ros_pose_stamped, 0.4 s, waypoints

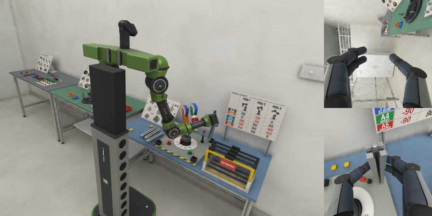R 668 -432 1034, 79 -11 -60, -18 -98 -6, 23, tips 0 -21 144, 12 18 146, -12 20 146. L 181 659 1176, 22 97 -7, -2 -7 -100, 49, tips 0 34 146, 12 -33 146, -12 -32 146. Base. Camera -854 -928 1842, 75 52 -41, 59 -80 6
right_pose: {position: {x: 0.6675, y: -0.4317, z: 1.0342}, orientation: {x: 0.890, y: -0.095, z: 0.445, w: 0.015}}
right_gripper: {position: 0.0226}
right_thumb: {thumb_x: 0.0000, thumb_y: -0.0210, thumb_z: 0.1444}
right_index: {index_x: 0.0115, index_y: 0.0178, index_z: 0.1459}
right_middle: {middle_x: -0.0115, middle_y: 0.0197, middle_z: 0.1458}
left_pose: {position: {x: 0.1806, y: 0.6594, z: 1.1760}, orientation: {x: -0.728, y: 0.082, z: -0.075, w: 0.677}}
left_gripper: {position: 0.0494}
left_thumb: {thumb_x: 0.0000, thumb_y: 0.0340, thumb_z: 0.1458}
left_index: {index_x: 0.0115, index_y: -0.0325, index_z: 0.1464}
left_middle: {middle_x: -0.0115, middle_y: -0.0325, middle_z: 0.1464}
base: {forward: 0.0000, left: 0.0000, turn_left: 0.000}

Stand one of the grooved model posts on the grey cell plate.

right_pose: {position: {x: 0.7355, y: -0.4129, z: 1.0181}, orientation: {x: 0.864, y: -0.062, z: 0.497, w: 0.056}}
right_gripper: {position: 0.0074}
right_thumb: {thumb_x: 0.0000, thumb_y: 0.0088, thumb_z: 0.1308}
right_index: {index_x: 0.0115, index_y: -0.0059, index_z: 0.1358}
right_middle: {middle_x: -0.0115, middle_y: -0.0098, middle_z: 0.1303}
left_pose: {position: {x: 0.1806, y: 0.6595, z: 1.1760}, orientation: {x: -0.728, y: 0.082, z: -0.075, w: 0.677}}
left_gripper: {position: 0.0492}
left_thumb: {thumb_x: 0.0000, thumb_y: 0.0338, thumb_z: 0.1454}
left_index: {index_x: 0.0115, index_y: -0.0328, index_z: 0.1464}
left_middle: {middle_x: -0.0115, middle_y: -0.0328, middle_z: 0.1465}
base: {forward: 0.0000, left: -0.0001, turn_left: 0.000}
